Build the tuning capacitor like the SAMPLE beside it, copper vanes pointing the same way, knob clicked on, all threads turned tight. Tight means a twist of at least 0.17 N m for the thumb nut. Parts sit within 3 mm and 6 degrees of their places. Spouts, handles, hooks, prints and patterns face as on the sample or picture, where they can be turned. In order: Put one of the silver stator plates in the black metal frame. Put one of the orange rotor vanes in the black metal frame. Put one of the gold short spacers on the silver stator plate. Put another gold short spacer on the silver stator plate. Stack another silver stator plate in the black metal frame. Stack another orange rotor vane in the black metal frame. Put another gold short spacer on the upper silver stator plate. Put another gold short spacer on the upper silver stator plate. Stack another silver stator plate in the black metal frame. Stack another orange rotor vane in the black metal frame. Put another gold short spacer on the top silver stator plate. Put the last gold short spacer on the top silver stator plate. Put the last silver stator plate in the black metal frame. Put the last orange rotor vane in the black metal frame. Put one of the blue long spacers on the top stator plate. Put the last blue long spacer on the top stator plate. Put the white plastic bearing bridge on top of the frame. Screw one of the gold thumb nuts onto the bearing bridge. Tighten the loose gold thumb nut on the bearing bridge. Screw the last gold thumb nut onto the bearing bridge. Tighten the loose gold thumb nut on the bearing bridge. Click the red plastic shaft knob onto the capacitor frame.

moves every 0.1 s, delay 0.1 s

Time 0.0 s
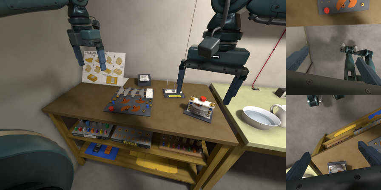C533 R541544316501600500411501546110e591501261 L450537359500600500589500455110e405496300 E527533

hold
B501500502
B503499508
B506497516
B509496525
B512495534
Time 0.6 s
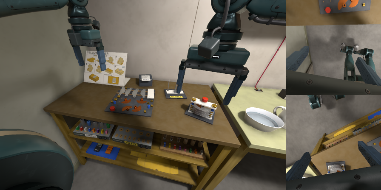C533 R540544318501600500410501544110e591501264 L448537359500600500590500456110e404496299 E527533

B515495541
B518494548
B520493555
B522492562
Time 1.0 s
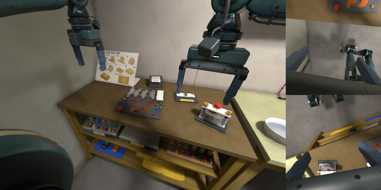C533 R536547315501600500410501543110e588504264 L443541355500600500591500458110e399500293 E527533

B524491568
B526490573
B528490576
B529490580
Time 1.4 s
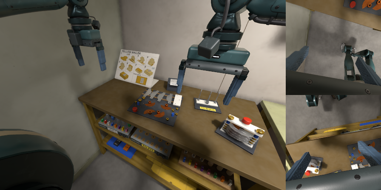C533 R537545321501600500409501541110e590502272 L444539359500600500592500460110e401498296 E527533

B530490583
B531490584
B532490585
B531489585
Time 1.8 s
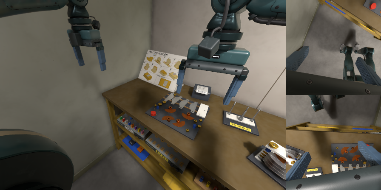C533 R539547322501600500408501540110e592503274 L445540358500600500592500461110e403499295 E527533

B531489585
B530490583
B529490580
B528490577
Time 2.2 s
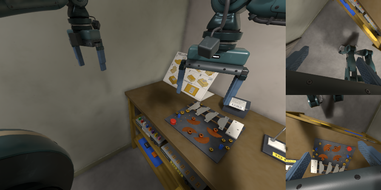C533 R534541321501600500409501541110e586497272 L441534359500600500591500459110e397493297 E527533

B527491574
B525492569
B523492563
B521492557
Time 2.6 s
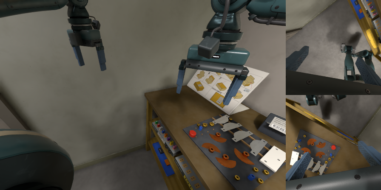C533 R541548323501600500409501541110e594505273 L448542360500600500592500460110e405500298 E527533

B518493550
B515494543
B513495536
B510496527
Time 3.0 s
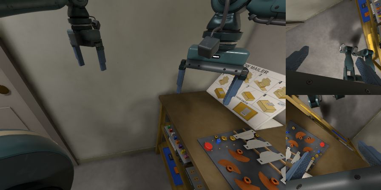C533 R536548317501600500410501543110e588505264 L444542357500600500591500458110e400501296 E527533

B507497519
B503499510
hold
hold
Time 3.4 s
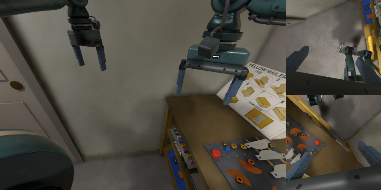C534 R541546316501600500411501545110e591503261 L449540358500600500590500456110e405499299 E527533

hold
hold
hold
hold
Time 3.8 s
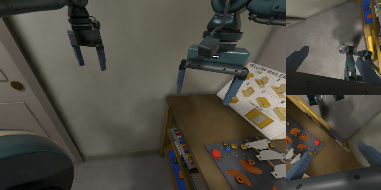C533 R539543321501600500411501546110e588500265 L448536364500600500589500455110e402495305 E527533

E495500
E476501
E447503
E414504
E384506
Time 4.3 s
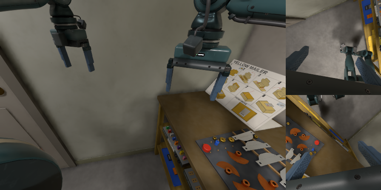C534 R534546319501600500407501538110e588503268 L439540353500600500593500463110e399499291 E517534

E361507
E347508
E344507
E352507
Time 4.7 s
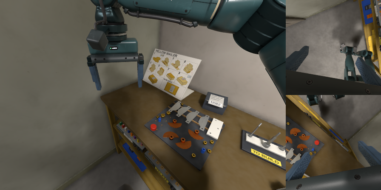C535 R483544326500600501401501487110e556500308 L384537309500600500599500514110e380496235 E483536

E371506
E398505
E433503
hold
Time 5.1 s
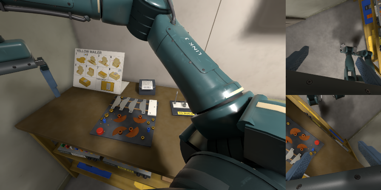C536 R433546300500600501424501434110e503502325 L360539231500600500575500566110e397498167 E455537

hold
hold
hold
hold
hold
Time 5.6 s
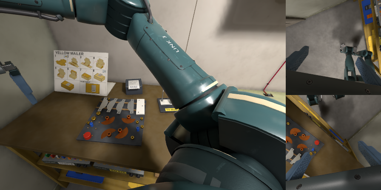C536 R423548293500600501432501426110e490505326 L358542216500600500567500574110e403500157 E452537

R500500501
R501503508
R502506517500502500460
R503511529499510499460
R504514537498519499460
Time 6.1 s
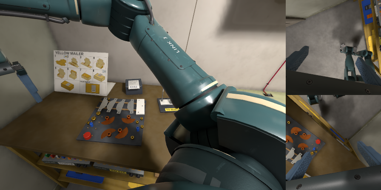C536 R424551299500600500428501430098e492507330 L358542216500600500567500574110e403500157 E452537

R504513536498527499460
R504510529498531498460
R503508522497533498460
R502508520497533499464e510500506
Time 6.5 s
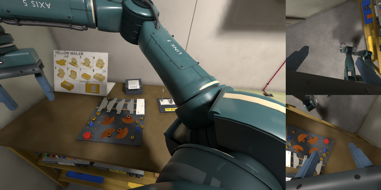C536 R426555312502600496406500466062e497510335 L358542216500600500567500574110e403500157 E452537

R502507520497533499500
R502506519497533500500
R502507518497533500500
R502507518497533500500
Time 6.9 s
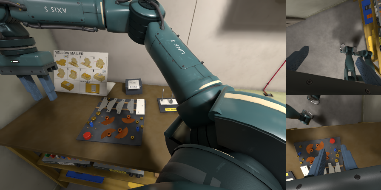C536 R427558320499600492401500514035e502510338 L358541216500600500567500574110e403500157 E452537

R502507519497533501500
R502507519497533501500e515499506
R503507519497533501500
R502506519498533502500
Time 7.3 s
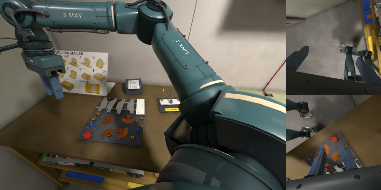C536 R428561328492599489419500559035e507510340 L358541216500600500567500574110e403500157 E452537

R502507519498533502500
R502507519498533502500
R502507518499533503500
R502507519499533503500
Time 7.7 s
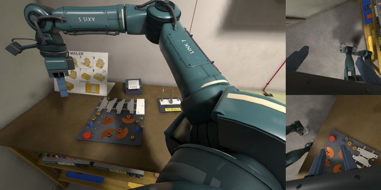C536 R429564337484598493456500590035e513511343 L358541216500600500567500574110e403500157 E452537

R502506519499533503500e512495501
R502507519499533503500e510493499
R502507518500533503500
R502507518500533503500
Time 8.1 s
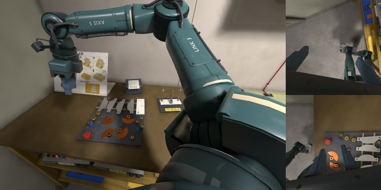C536 R430567345477597501502499600035e518509343 L358542216500600500567500574110e403500157 E452537

R502507519501534503500
R502507519501533503500
R502508518501533503500
R502508519502533502500e497500499
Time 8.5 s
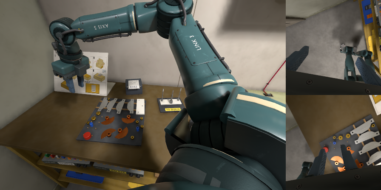C536 R431570352476596514549500587035e519506342 L358541216500600500567500574110e403500157 E452537

R502508519502534502500e494501499
R502508519502534502500e492503500
R502507519503533502500e490504500
R502508519503533502500e487505499
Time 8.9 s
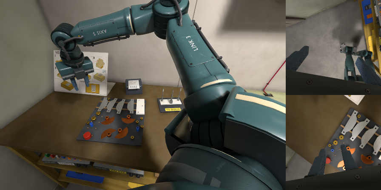C536 R432573360483595527584499555035e516508342 L358541216500600500567500574110e403500157 E452537

R502510520503534501500e485509500
R503511522503533501500e483510500
R503514524503529501500e484512501
R503515524502524500500e486517503
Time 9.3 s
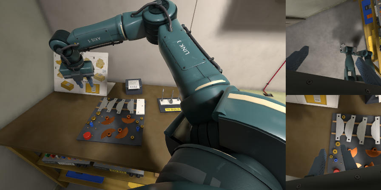C536 R433578370496593536599500511035e509512342 L358541216500600500567500574110e403500157 E452537

R502514518501516500500e490516504
R501512511501508500500
hold
R500502501
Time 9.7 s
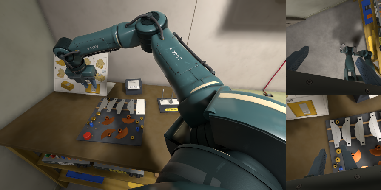C536 R434583375502593538600500496035e506517343 L358542216500600500567500574110e403500157 E452537

hold
hold
R500508500
R501519499
R501536499
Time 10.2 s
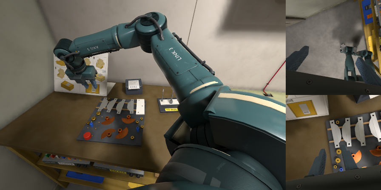C536 R434585375502592538600500496035e506518344 L358542216500600500567500574110e403500157 E452537

R501547500
R501550500e495531508
R501544499
R501531499
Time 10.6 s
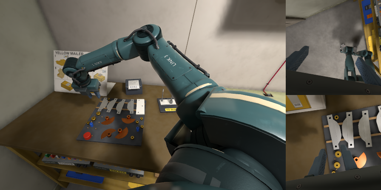C536 R434604375502593538600500496035e504529346 L358542216500600500567500574110e403501157 E452537

R500518500
R500508500
hold
hold
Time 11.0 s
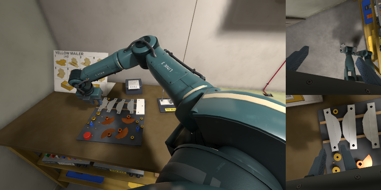C536 R434611375501593538600500497035e503531347 L358542216500600500567500574110e403500157 E452537

R500505500
R500511500
R500516500
R500518499
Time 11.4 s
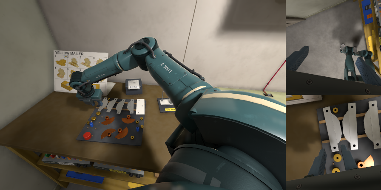C536 R434615375501593538600500497035e503533347 L358542216500600500567500574110e403500157 E452537

R499519499
R500518500501501500500
R500515500
R500512500500500500500
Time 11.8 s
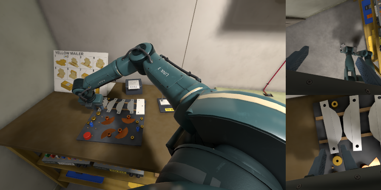C536 R434622374502592539600500496035e501537346 L358542216500600500567500574110e403500157 E452537

R500509500
R500505500
hold
R500501500
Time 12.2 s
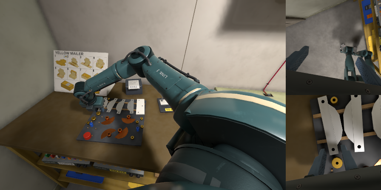C536 R434625374502592538600500496035e500539346 L358542216500600500567500574110e403500157 E452537

R500501500500500500475
hold
hold
hold
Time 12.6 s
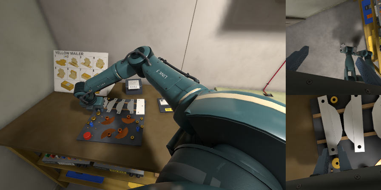C536 R434625374502592538600500496020e500539346 L358542216500600500567500574110e403500157 E452537

hold
hold
R500492500
R501483500
R509470502500499500500
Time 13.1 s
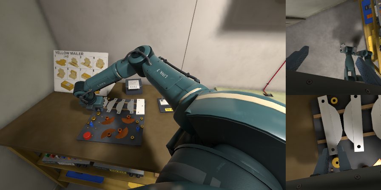C536 R434622374502592538600500496020e501537346 L358542216500600500567500574110e403500157 E452537

R519462504500498500500
R532464506500494500500
R543472508500489500500e557487513
R550480510500483500500
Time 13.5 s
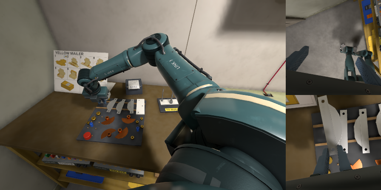C536 R447608376498592539600500505020e518529351 L358542216500600500567500574110e403500157 E452537

R552485510500479500500
R552489510500477499500e573509501
R552492510500476499500e574516495
R553494510500475499500
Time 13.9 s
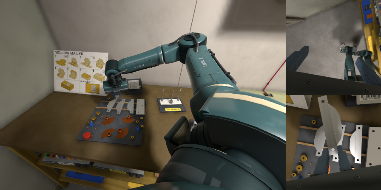C536 R469602380486592536593499537020e549532351 L358541216500600500567500574110e403500157 E452537

R553495510500475500500
R554496510500475500500
R553495511500475500500
R554495510500474499500
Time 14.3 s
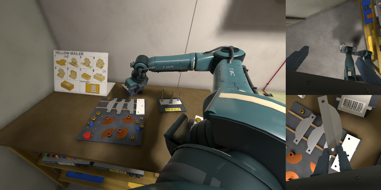C536 R491600384474592528574500568020e575542341 L358542216500600500567500574110e403500157 E452537

R554495510500474499500
R554496510500474499500
R553496510500475499500
R553495510500475500500e517520480
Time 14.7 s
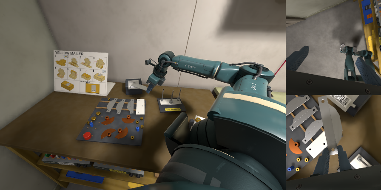C536 R514598388467593517544500590020e589551330 L358542216500600500567500574110e403500157 E452537

R552495510500474500500
R552496510500475500500
R553497510501477499500
R553498510501481499500
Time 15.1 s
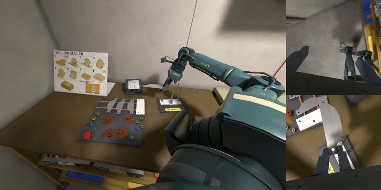C536 R536596392463593504511500599020e593556324 L358542216500600500567500574110e403500157 E452537

R552500510500485499500
R546503509500490500500
R538505507e501503498
R525507504501498499500e501504498
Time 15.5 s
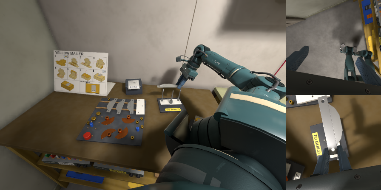C536 R556597396463593498496500600020e594556324 L358542216500600500567500574110e403500157 E452537

R513508503e500503500
R505506502
hold
hold
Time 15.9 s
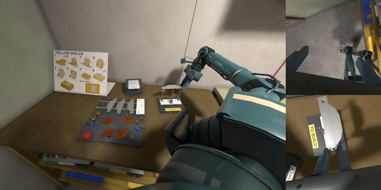C536 R560599396464593499495499600020e594557323 L358541216500600500567500574110e403500157 E452537

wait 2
R499501501499499500500
R499503501
R500505501
R500506500
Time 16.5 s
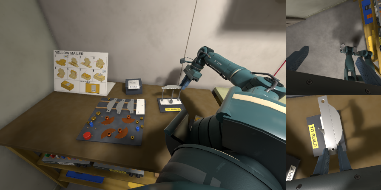C536 R559600397464593497494500600020e593556324 L358541216500600500567500574110e403500157 E452537

R500506500
R500505500
R500505500
R500505500
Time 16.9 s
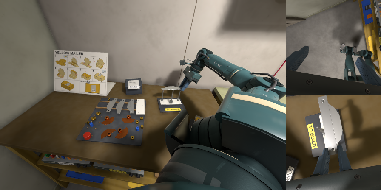C536 R559602397464593498494500600020e593556324 L358541216500600500567500574110e403500157 E452537

R500506500
R500506500
R500506500
R500505500
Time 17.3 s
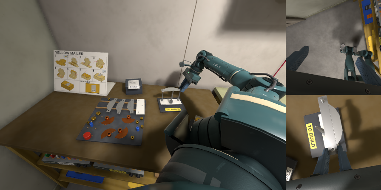C536 R559605397464593497494500600020e593556324 L358541216500600500567500574110e403500157 E452537

R500505500
R500504500
hold
hold
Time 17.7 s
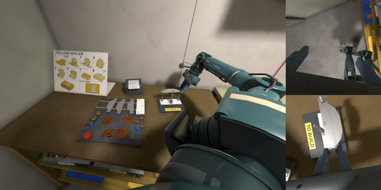C536 R559606397464593498494500600020e593556324 L358541216500600500567500574110e403500157 E452537

R500500500
hold
R500503500
R500509500
R500515500
R500519500
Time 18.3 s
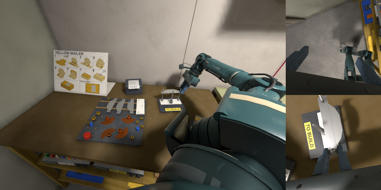C536 R559610397464593497494500600020e593556324 L358541216500600500567500574110e403500157 E452537

R500521500
R500521500
R500518500
R500515500
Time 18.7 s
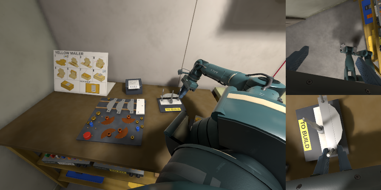C536 R559618397464593497494501600020e593556325 L358541216500600500567500574110e403500157 E452537

R500511500
R500507500500500501500
R500504500
hold
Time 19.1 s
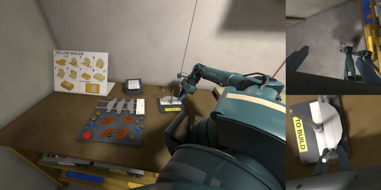C536 R559622397463593497494500600020e592555325 L358541216500600500567500574110e403500157 E452537

hold
hold
R500501500500500500510
R500499500500500500507e500495501
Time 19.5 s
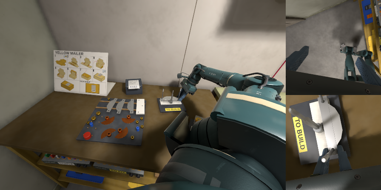C536 R559622397463593497494500600025e592555325 L358541216500600500567500574110e403500157 E452537

R500492500e501493500
R500481500
R500467500
R500455499
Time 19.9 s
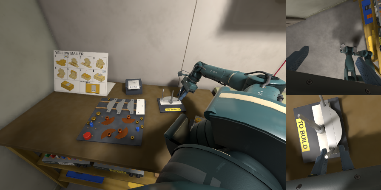C536 R559615397463593498494500600027e593554324 L358542216500600500567500574110e403500157 E452537

R497449497
R491450494500500500506e502501497
R477464485500500499500e503503496
R464479476500501498500e505506492
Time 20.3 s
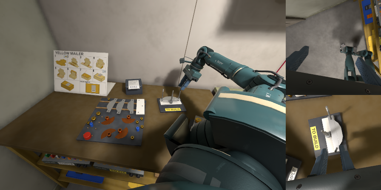C536 R555595394463593498494500600033e595554323 L358542216500600500567500574110e403500157 E452537

R456491470499503496500e504504494
R454497469500505495500e502502497
R454501469500506494500e501498499
R454502469500506494500e497495505
